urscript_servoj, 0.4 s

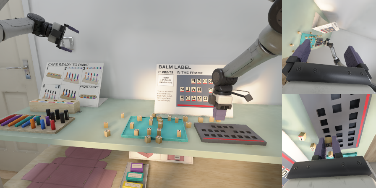R joints 2 50 -47 88 42 -55 105, 296 -394 869, 0 0 -100, -96 -27 0, 19. L joints -42 11 40 136 92 -74 23, 224 327 1194, 62 -66 -42, 27 -33 91, 94. Torso joints 723. Base. Camera -434 -331 1151, 89 38 -27, 39 -92 0
servoj([0.0270, 0.8809, -0.8130, 1.5272, 0.7363, -0.9678, 1.8384]) # right
rq_move(204) # right
servoj([-0.7292, 0.1927, 0.7023, 2.3779, 1.6116, -1.2964, 0.3941]) # left
rq_move(0) # left
set_torso([0.723])
set_base([0.000, 0.000, 0.0000])

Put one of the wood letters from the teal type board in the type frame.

servoj([0.0918, 0.8788, -0.8031, 1.3250, 0.8741, -0.8912, 1.6106]) # right
rq_move(254) # right
set_base([0.000, 0.000, 0.0003])
